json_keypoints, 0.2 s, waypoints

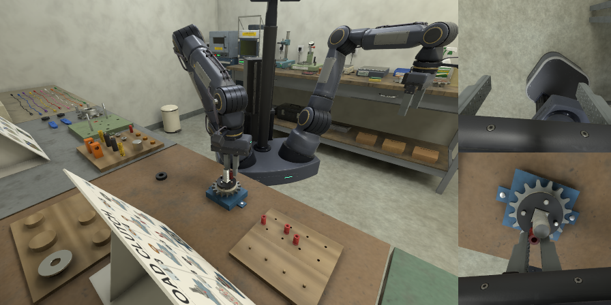R 347 -217 85, 1 0 -100, -45 -89 0, 13. L 272 420 221, 0 0 -100, 48 -88 0, 110. Base. Camera 893 -303 464, -86 13 -49, 15 99 -1
{"right": {"points": [345.8, -216.7, 204.9, 353.9, -202.1, 85.0, 339.1, -231.5, 84.9]}, "left": {"points": [271.4, 419.4, 341.3, 303.0, 362.8, 221.2, 240.5, 476.8, 221.4]}, "base": [0.0, 0.0, 0.000]}

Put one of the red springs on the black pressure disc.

{"right": {"points": [345.7, -216.7, 204.9, 357.2, -195.3, 85.0, 335.7, -238.2, 84.9]}, "left": {"points": [271.5, 419.3, 341.3, 303.1, 362.7, 221.2, 240.7, 476.7, 221.4]}}
